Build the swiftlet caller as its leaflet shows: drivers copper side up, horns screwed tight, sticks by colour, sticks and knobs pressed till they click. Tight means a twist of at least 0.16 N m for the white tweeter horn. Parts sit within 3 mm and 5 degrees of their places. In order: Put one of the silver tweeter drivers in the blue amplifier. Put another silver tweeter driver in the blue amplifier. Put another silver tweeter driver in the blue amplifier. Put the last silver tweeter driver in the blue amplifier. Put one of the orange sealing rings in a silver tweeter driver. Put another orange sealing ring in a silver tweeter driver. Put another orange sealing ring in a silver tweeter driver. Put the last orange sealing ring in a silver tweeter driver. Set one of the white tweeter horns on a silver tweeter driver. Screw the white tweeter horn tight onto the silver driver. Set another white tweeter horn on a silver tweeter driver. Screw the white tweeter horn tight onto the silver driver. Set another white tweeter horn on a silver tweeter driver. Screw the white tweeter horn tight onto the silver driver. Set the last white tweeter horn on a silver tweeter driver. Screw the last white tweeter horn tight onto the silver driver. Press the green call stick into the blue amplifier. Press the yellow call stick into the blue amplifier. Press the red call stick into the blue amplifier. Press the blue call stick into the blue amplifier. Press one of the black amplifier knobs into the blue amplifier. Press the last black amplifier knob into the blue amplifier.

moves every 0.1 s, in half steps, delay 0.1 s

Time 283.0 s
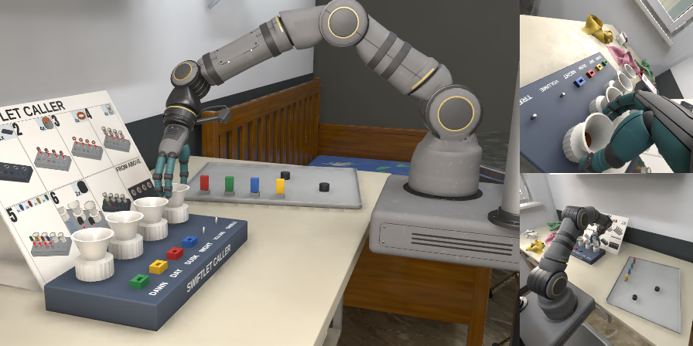C514 R461567507499600500478500402063t513501604i520576605m505577605e539491526

R503500506499424499500t500506500i500494500m500495500
Rt500501500i500494500m500495500
Rt500501500i500499500m500499500
Rt500505500i500498500m500498500
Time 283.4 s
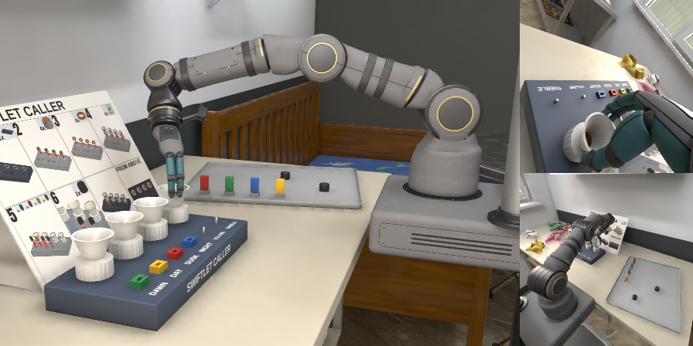C514 R461567508500600500520500402054t513505604i520571605m505572605e530508527

Rt500510500i499496500m500497500
R503498503500500500500
Rt501509500i500494500m500495499
Ri500494500
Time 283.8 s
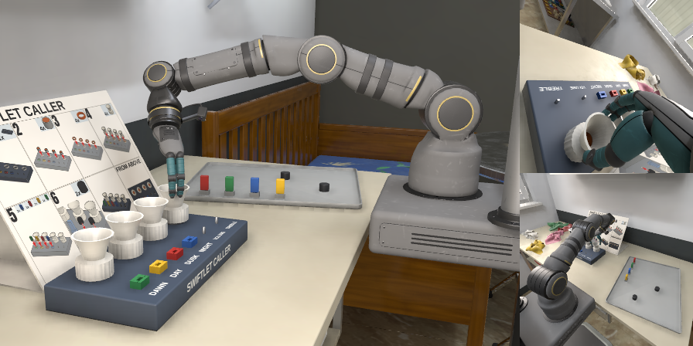C514 R461567508500600500520500402052t512507604i520571605m505573605e530508527

hold
R501498501500514500500m500496500
R501498501500544500500
R501498501500578500500e547406497
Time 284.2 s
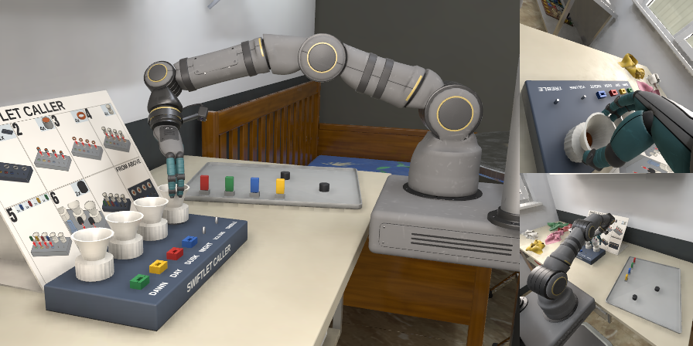C514 R461567508500600500517500401052t512507604i520571605m505572605e530507528

R501498501500606500500
R501498501500622500500
R500498503500630500500
R501498504500632500500
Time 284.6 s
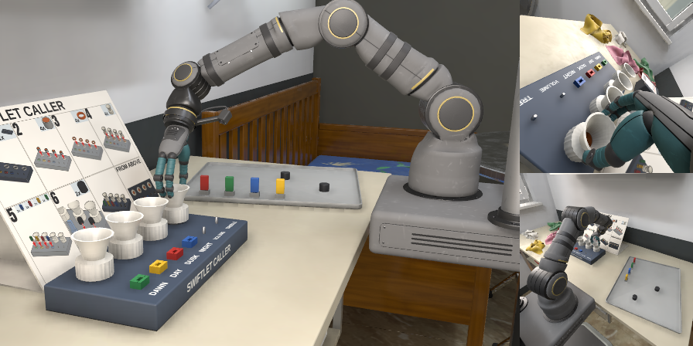C514 R461567508500600500459500409052t513507604i520571605m505572605e539491526

R501498504500632500500
R503500506500628500500
R503502506501622501500
R503502506501616501500
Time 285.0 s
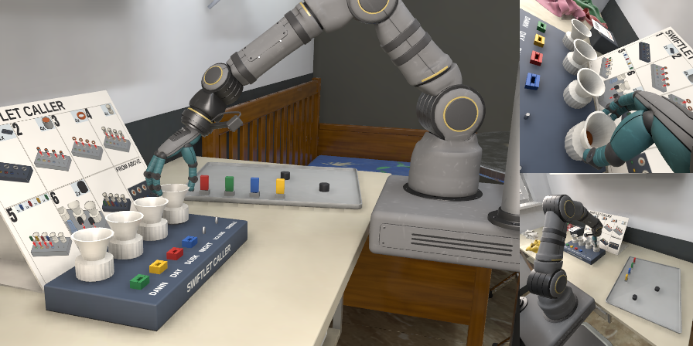C514 R461567508501600500408501462051t513509604i521572605m505573605e550480519

R503500503501614501500t501505500m500494499e532530333
R500498503501614501500t500504500
R499492501504618502500i498492500m500496499
R499486499506624503500i498492500m500498500
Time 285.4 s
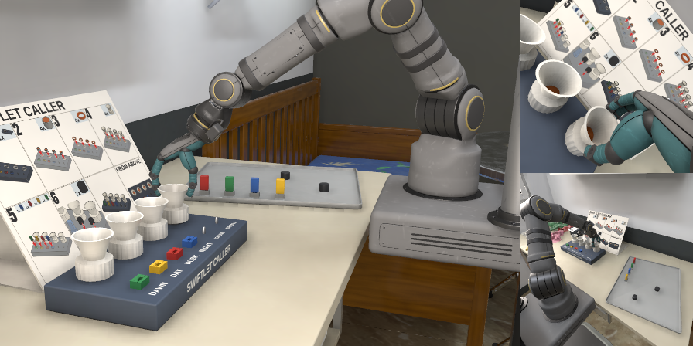C514 R461569509502600498404502527045t514512605i521571605m505569605e554482496

R499486499506628503500
R499486499506632503500i499495500
R499488499504632502500t500506500i499496500
R500490500504632502500t500506500i500497500m500500499
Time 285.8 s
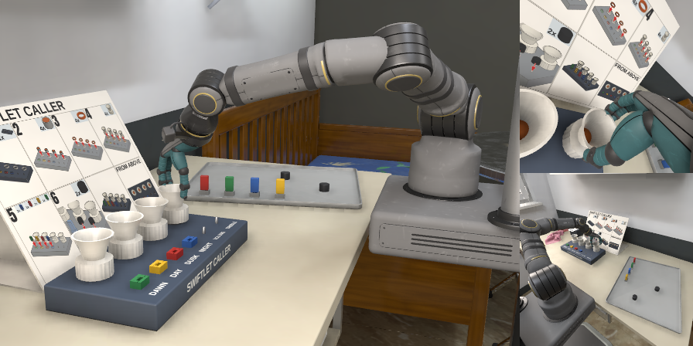C514 R461568508501600499447501585048t513509605i520569605m505569605e554504473

R501492501503624500500t501503500i500498500m500500499
R500494503501614501500t501501500i500499500m500499500
R501494504500578500500t502500500i500501500m500500501
R501496504499536499500t502499500i500501500m500501500
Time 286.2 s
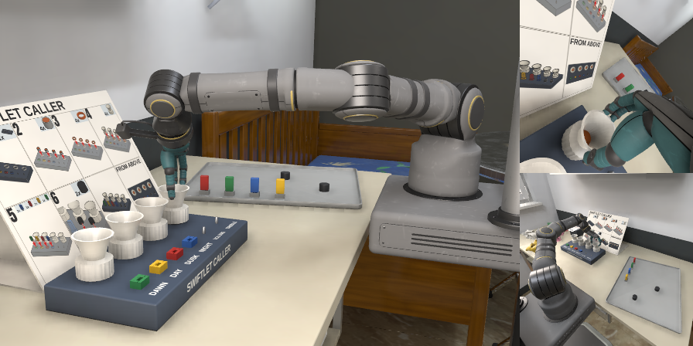C514 R461568508499600500514500599051t511507605i520571606m505570605e541518480

R503496503499484499500t502499500i500502500m500502500
R500496503499444499500t502498500i500504500m500504500e550480442
R501496501499410499500t501494500i500507500m500508500
R501498501500388500500t500493500
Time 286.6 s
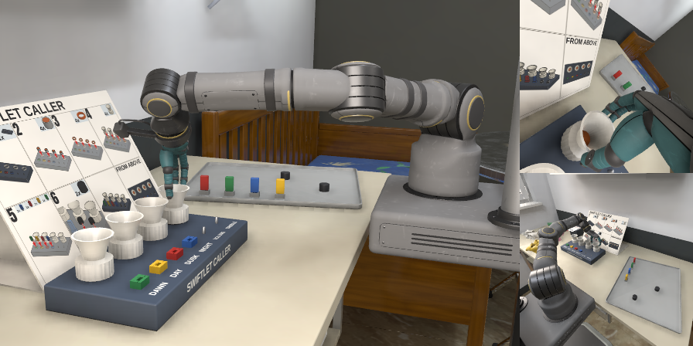C514 R461567508500600500505500600057t513504605i520574606m505573605e539519482

R503498503500376500500t500497500
R503500503500372500500
R503502503500370500500
R503504503500370500500
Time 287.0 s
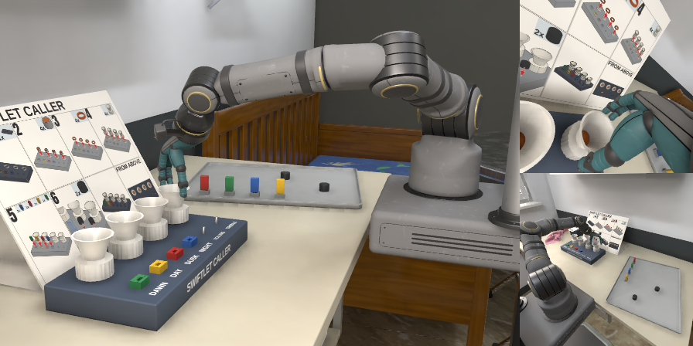C514 R461567508501600499440501580066t513500605i520578606m505578605e553507472

R504504502499374501500
R503502500499378501500
R500496497498382504500
R497488497498384504500e476446676
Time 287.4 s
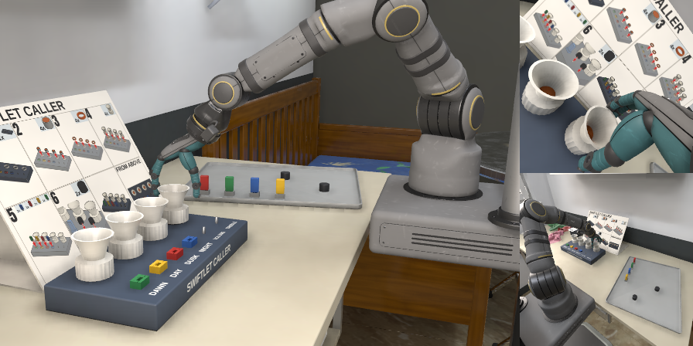C514 R462569508503600500402502520066t513500605i520578606m505578605e555485490

R496482498497384506500e475478649
R496484498497380503500
R494488500496374504500
R496492501496372501500
